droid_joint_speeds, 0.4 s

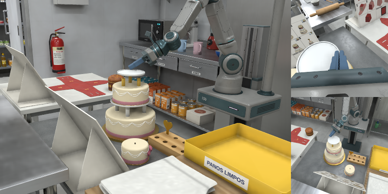R joints 40 19 41 122 65 -33 125, 627 -122 294, 74 -40 -53, -49 -87 -3, 1. Torso joints 513. Base. Camera 1372 990 557, -57 -77 -29, -81 59 2

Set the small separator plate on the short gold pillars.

[-0.06, 0.08, -0.01, 0.00, 0.02, -0.12, 0.02, 1.00, 0.000, 0.000, 0.000, 0.000]
